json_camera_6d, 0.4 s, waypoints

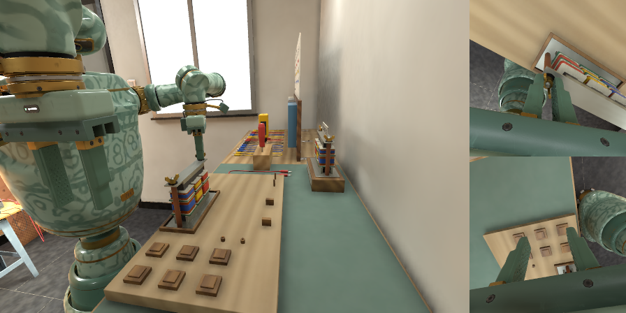R -185 48 273, 7 95 29, -97 0 23, 49. L -104 -6 687, 6 96 29, 8 28 -96, 12. Base. Camera 348, -7 -95 -29
{"right": {"position": [-0.185, 0.048, 0.273], "rotation": [-0.225, 0.300, -0.927, -0.972, -0.003, 0.235], "gripper": 0.049}, "left": {"position": [-0.104, -0.006, 0.687], "rotation": [0.995, -0.083, 0.056, 0.077, 0.282, -0.956], "gripper": 0.012}, "base": [0.000, 0.000, 0.000]}

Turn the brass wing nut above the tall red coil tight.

{"right": {"position": [-0.185, 0.048, 0.273], "rotation": [-0.225, 0.299, -0.927, -0.972, -0.004, 0.234], "gripper": 0.049}, "left": {"position": [-0.104, -0.007, 0.686], "rotation": [0.902, 0.065, -0.427, -0.427, 0.283, -0.859], "gripper": 0.007}, "base": [0.000, 0.000, 0.000]}
